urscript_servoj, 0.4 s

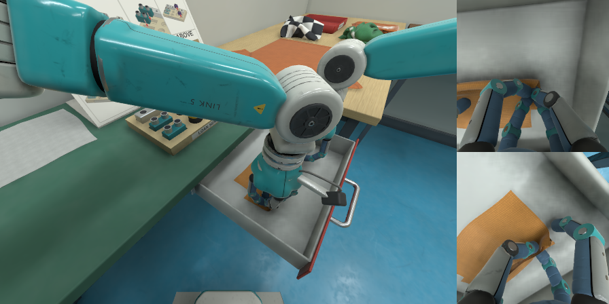R joints 59 37 -80 80 74 -68 -170, 461 -182 715, -4 5 -100, -70 -72 0, 0, tips 0 1 119, 40 0 123, 0 13 120, -75 0 122. L joints 65 -1 -87 71 -115 77 -90, 332 -77 718, -2 2 -100, -100 -5 2, 0, tips 0 2 124, 11 0 115, 0 -5 123, -7 0 123. Torso joints 445. Base. Head 0 46. Camera 157 0 1038, 70 0 -72, 0 -100 0
servoj([1.0309, 0.6454, -1.3930, 1.3897, 1.2880, -1.1806, -2.9719]) # right
rq_move(255) # right
set_thumb([0.000, 0.001, 0.119]) # right
set_index([0.040, 0.000, 0.123]) # right
set_middle([0.000, 0.013, 0.120]) # right
set_ring([-0.075, 0.000, 0.122]) # right
servoj([1.1420, -0.0231, -1.5106, 1.2331, -2.0120, 1.3386, -1.5629]) # left
rq_move(255) # left
set_thumb([0.000, 0.002, 0.124]) # left
set_index([0.011, 0.000, 0.115]) # left
set_middle([0.000, -0.005, 0.123]) # left
set_ring([-0.007, 0.000, 0.123]) # left
set_torso([0.445])
set_base([0.000, 0.000, 0.0000])
set_head([0.0001, 0.8012])

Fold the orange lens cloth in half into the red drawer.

servoj([1.0312, 0.6470, -1.3927, 1.3912, 1.2889, -1.1816, -2.9723]) # right
set_thumb([0.000, 0.017, 0.106]) # right
set_index([0.041, 0.000, 0.123]) # right
set_middle([0.000, -0.011, 0.103]) # right
servoj([1.1399, -0.0331, -1.5080, 1.2265, -2.0143, 1.3414, -1.5368]) # left
set_thumb([0.000, -0.025, 0.103]) # left
set_index([0.000, 0.000, 0.109]) # left
set_middle([0.000, 0.028, 0.093]) # left
set_ring([0.026, 0.000, 0.094]) # left
set_base([0.000, 0.000, 0.0005])
set_head([-0.0016, 0.8014])
